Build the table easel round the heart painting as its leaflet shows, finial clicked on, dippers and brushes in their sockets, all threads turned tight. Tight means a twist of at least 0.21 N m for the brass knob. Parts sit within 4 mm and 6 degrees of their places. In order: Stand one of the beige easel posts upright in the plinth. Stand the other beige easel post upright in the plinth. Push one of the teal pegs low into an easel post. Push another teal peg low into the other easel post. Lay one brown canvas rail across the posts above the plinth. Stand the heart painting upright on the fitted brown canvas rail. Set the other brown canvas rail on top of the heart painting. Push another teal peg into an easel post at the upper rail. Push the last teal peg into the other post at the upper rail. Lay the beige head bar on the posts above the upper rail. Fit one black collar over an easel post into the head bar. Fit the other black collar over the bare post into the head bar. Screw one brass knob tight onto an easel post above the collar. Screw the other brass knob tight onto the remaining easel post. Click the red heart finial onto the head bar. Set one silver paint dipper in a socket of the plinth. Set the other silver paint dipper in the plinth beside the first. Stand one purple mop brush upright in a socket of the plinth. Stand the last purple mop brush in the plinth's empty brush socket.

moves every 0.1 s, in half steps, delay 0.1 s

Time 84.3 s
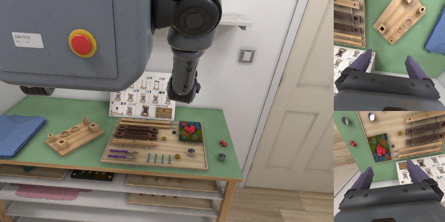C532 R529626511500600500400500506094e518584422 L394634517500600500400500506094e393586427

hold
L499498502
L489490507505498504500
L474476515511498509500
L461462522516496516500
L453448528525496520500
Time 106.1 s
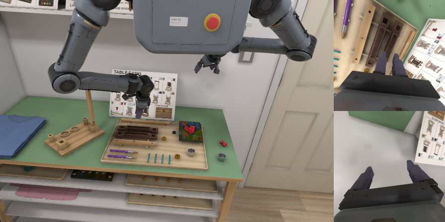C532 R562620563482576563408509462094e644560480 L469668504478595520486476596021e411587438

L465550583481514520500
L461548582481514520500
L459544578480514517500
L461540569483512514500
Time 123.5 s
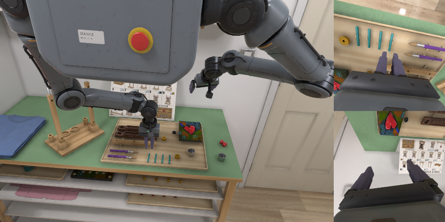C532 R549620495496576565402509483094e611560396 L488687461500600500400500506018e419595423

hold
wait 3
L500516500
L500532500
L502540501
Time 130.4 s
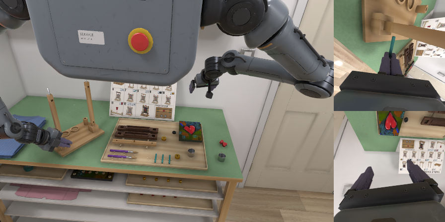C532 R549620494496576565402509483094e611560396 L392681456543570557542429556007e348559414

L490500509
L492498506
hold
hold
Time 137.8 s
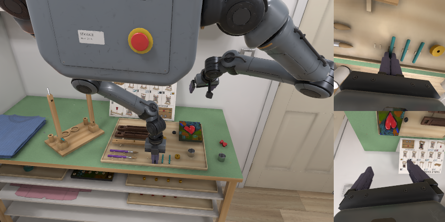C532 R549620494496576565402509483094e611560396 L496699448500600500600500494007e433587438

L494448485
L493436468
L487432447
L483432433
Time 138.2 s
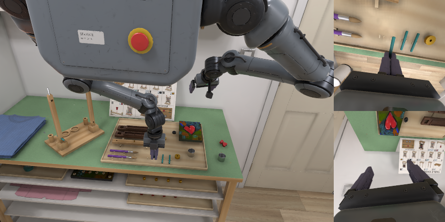C532 R549620495496576565402509483094e611560396 L495686443500600500600500494007e424587440

L482440425
L480452427
L485466443
L491478464
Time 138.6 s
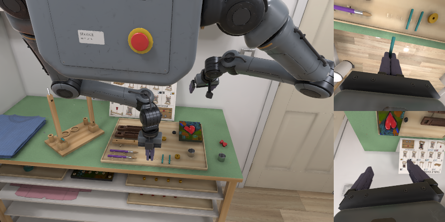C532 R549620494496576565402509483094e611560396 L490674427500600500600500494007e416590434

L497490482
hold
hold
hold
B503498499
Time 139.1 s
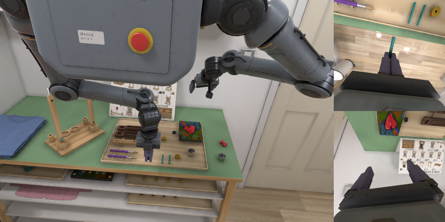C532 R549620495496576565402509483094e611560396 L490672424500600500600500494007e415591432

B509494495
B518489489
B527483484
B536477479
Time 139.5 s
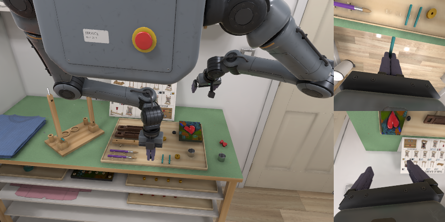C532 R553620497497576565402509485094e614560397 L493672427500600500600500492007e419591437

B543473475
B548470471
B551467469
B553465468
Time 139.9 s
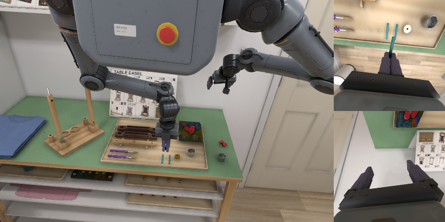C532 R576620508502576565401509492094e629560404 L511672443500600500599500485007e437591458

B554465468
B552466469
B549468470
B545471473
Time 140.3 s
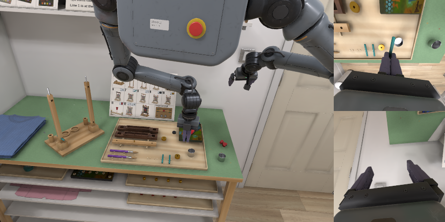C532 R607619519508576565400509502094e649560410 L536672462500600500597500475007e464591483

B540475476
B532480481
B524485486
B515491491
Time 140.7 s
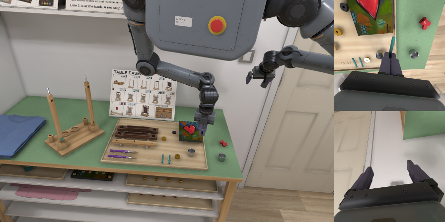C532 R631619526513576564401509509094e665560414 L556672474500600500595500468007e485591500

hold
hold
hold
hold
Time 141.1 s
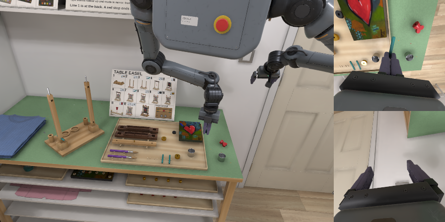C532 R636620527514576564401509511094e668560414 L559672475500600500594500466007e490591504

hold
hold
L489494491499496502500
L475488480495490503500
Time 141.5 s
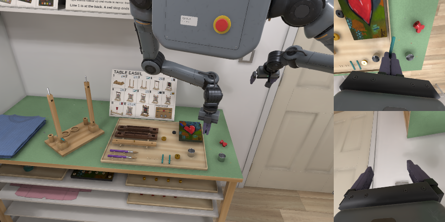C532 R636620527514576564401509511094e668560414 L559672475500600500594500466007e489591504

L454482467491482508500e482508485
L438478459490476509500e492490522
L417484462488474514500e485476553
L398492475487472515500e464472556
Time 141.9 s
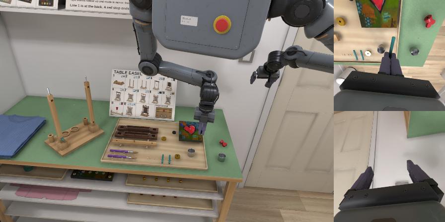C532 R636620526514576564401509511094e668560414 L550668468496600494598502479007e486591504

L389498483487472515500e448468556
L388504490489474517500e444462555
L392508499489474517500e442456554
L392510504489474517500e434456544
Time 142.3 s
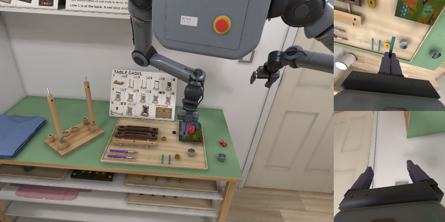C532 R636619527514576564401509511094e668560414 L526667464487598484599513499007e476584516

L391512509490474515500e421464523
L393514510492476516500
L393516513492476516500
L396518515492476516500
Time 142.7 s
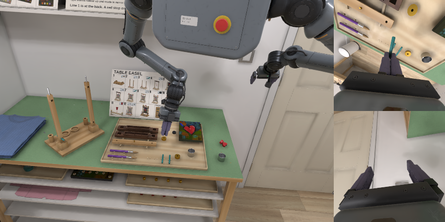C532 R636620527514576564401509511094e668560414 L502670466479594473595526517007e459576522

L395518520493478518500
L397518521493478518500
L397516524495478519500
L397516526495478519500
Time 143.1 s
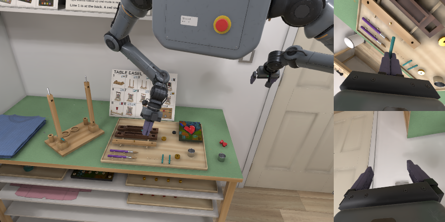C532 R636620527514576564401509511094e668560414 L479674470473589464586539531007e443569520

L399518528495478519500
L399518531496480520500
L402516533498480522500
L401514535496480523500
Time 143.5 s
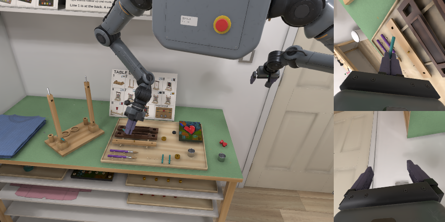C532 R636620527514576564401509511094e668560414 L456678476466583455573553543007e434563518

L403514539496480523500
L405512543498480524500
L413508542496480523500
L424504541498484522500
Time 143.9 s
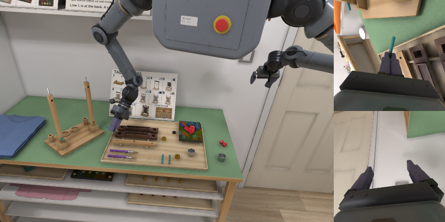C532 R636620527514576564401509511094e668560414 L434681485460575447555566552007e432562517

L446502533498490514500
L467500524501496506500
L481500513
hold
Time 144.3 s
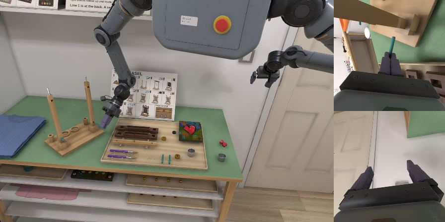C532 R636620527514576564401509511094e668560414 L422681492457570443543572555007e434563518

hold
hold
hold
hold
hold
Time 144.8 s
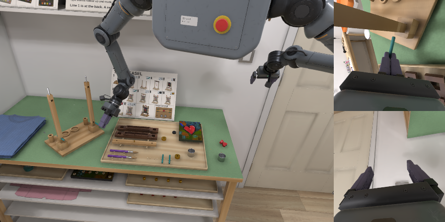C532 R636620527514576564401509511094e668560414 L421681493457570443543572555007e434563518

L495500503499498502500
L489500507
L488500508
L488500508502500501500
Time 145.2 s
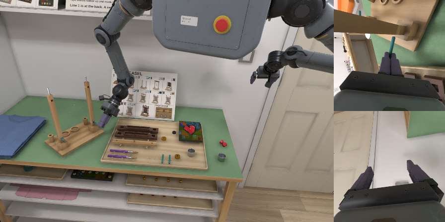C532 R636620527514576564401509511094e668560414 L419682494457569442542572555007e434564518

L489500507
L492500506
L495500503
hold
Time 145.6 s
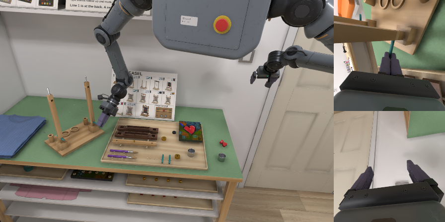C532 R636620527514576564401509511094e668560414 L417682495456569443541572556007e434563518

hold
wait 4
L492498506
L484498513
L479500516
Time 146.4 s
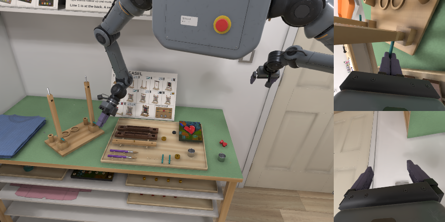C532 R636620527514576564401509511094e668560414 L416681495456569443541572556007e434563518

L477500518
L479500516
L481500513500500500510
L489500507500500500509
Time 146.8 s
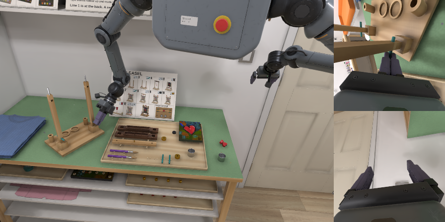C532 R636620527514576564401509511094e668560414 L412681499457569442541572556007e435563518

hold
hold
hold
hold
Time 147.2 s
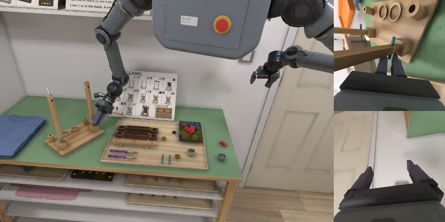C532 R636620527514576564401509511094e668560414 L410681500457569442541572556016e435564519

hold
hold
hold
hold
hold
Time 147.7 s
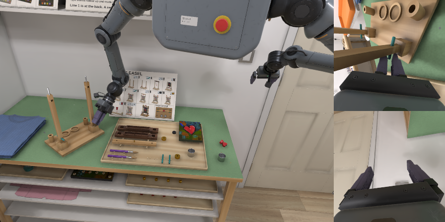C532 R636620527514576564401509511094e668560414 L410681500457569442541572556016e435564519

L498500499
hold
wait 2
L511490506
L522478511
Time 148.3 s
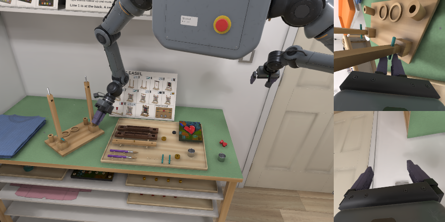C532 R636620527514576564401509511094e668560414 L410681500457569442541572556016e435563518

L539466519504498498500
L553460521508496496532
L561468514517490496500
L567482507525486492500
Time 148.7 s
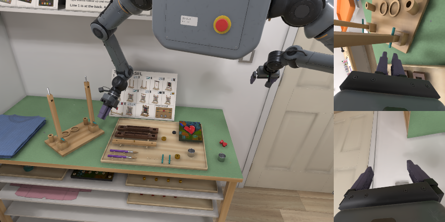C532 R636620527514576564401509511094e668560414 L420674504459573445541568560016e431557520

L572490495527484489500
L579494490527482489500
L583500488527480489500
L582506485526480488500e484482492
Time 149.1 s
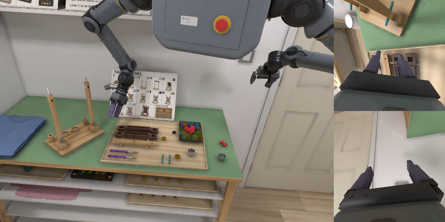C532 R636620527514576564401509511094e668560414 L437672503471586458537550578048e423549517

L582510483527480486500
L584512484527480486500
L581516481523480485500
L579520480524480484500
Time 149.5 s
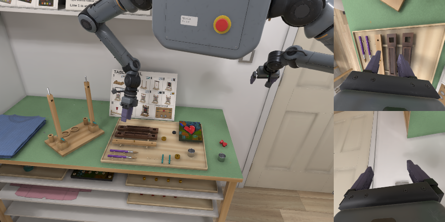C532 R636620527514576564401509511094e668560414 L456674499486595473527530591048e420548515

L575524482524478484500
L569528482523478482500
L557534488521482484500
L545536490518484484500
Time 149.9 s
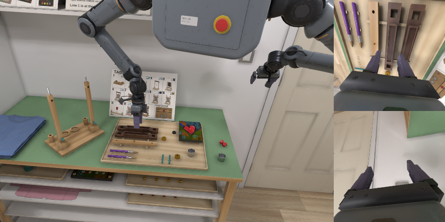C532 R636620527514576564401509511094e668560414 L472680495501599489514510598048e420552511

L525528495513486487500
L510520498509492492500
L504510501
hold
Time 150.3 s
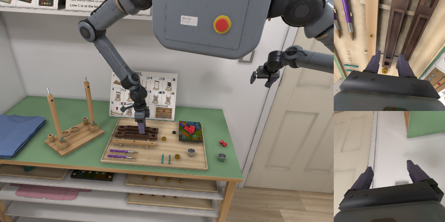C532 R636620527514576564401509511094e668560414 L477685494509600499506501600048e421557508

L499500502501500498500
hold
hold
hold
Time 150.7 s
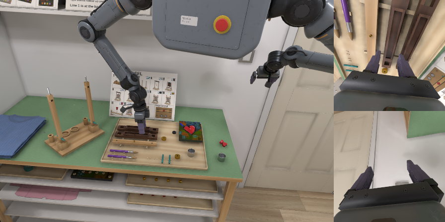C532 R636620527514576564401509511094e668560414 L477685494510599499506500600048e421557508

hold
L500512500
L500522500
L501530498
L500536497
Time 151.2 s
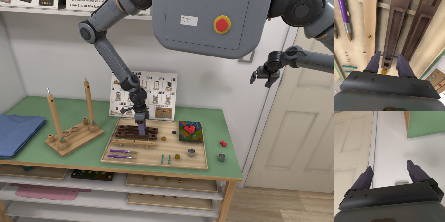C532 R636620527514576564401509511094e668560414 L477688494510599499506500600048e422559507

L501534498
L500528500
L500524503
L500520500
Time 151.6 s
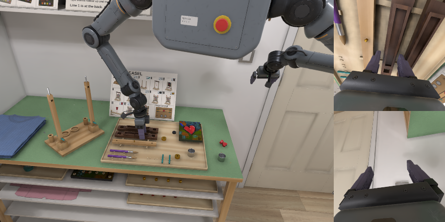C532 R636620527514576564401509511094e668560414 L477695494510600499506500600048e425564506

hold
L498502499
L500500500500500500460
L500500500500500500460
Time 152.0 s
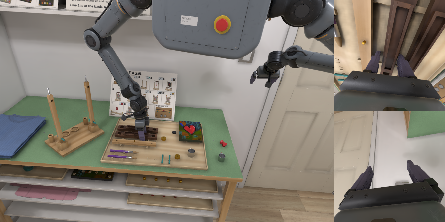C532 R636620527514576564401509511094e668560414 L477698494510599499506500600048e426566506

L500500500500500500460
hold
L500500500500500500460
L500500500500500500490
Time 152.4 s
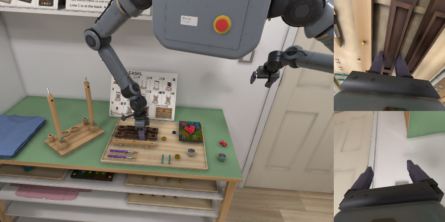C532 R636620527514576564401509511094e668560414 L477698494510599499506500600036e426566506

L500500500500500500490
L500500500500500500490
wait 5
L500484500e495488509
L500464500
L496442502500498500500
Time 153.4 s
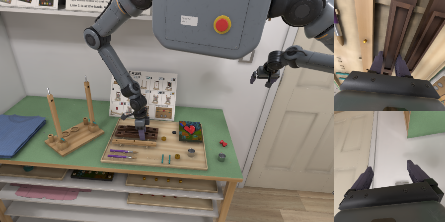C532 R636620527514576564401509511094e668560414 L477695494510599499506500600035e426565507

L496422499500494500500
L486408501499488502500
L479402501499482502500
L466400500500478500500
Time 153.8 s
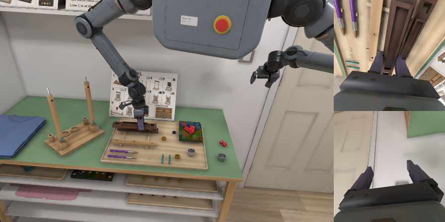C532 R636620527514576564401509511094e668560414 L475677494509600500499500600035e418553507

L457404498500476500500
L449406499500478500500
L443410500500478500500
L440412500499478502500
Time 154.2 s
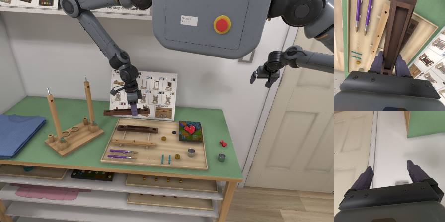C532 R636620527514576564401509511094e668560414 L465655494509600501482500598035e408532504

L439414499499478502500
L434416497500480500500
L432418498500480500500e499380455
L430418499500478500500
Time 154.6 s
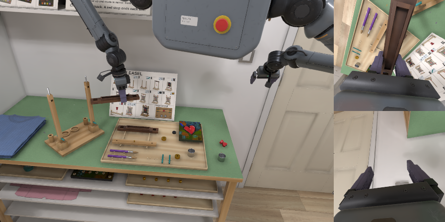C532 R636620527514576564401509511094e668560414 L451636494508600503466500594035e404505498

L429420498500478500500
L424424497500480500500
L423426499500480500500
L422428500500478500500
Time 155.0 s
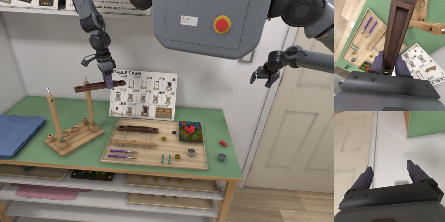C532 R636620527514576564401509511094e668560414 L434618493507600504451500587035e408479487

L419432500500478500500
L414436496500478500500
L409442497500476500500
L405460499501474498500
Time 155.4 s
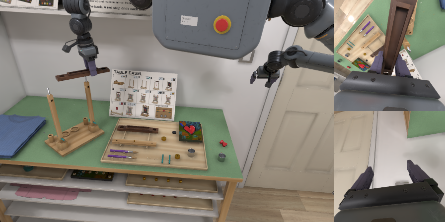C532 R636620527514576564401509511094e668560414 L416603493507600505436500577035e417461478

L406482500501472498500
L432520498500476500500
L462552499500480500500
L484554500502488501500
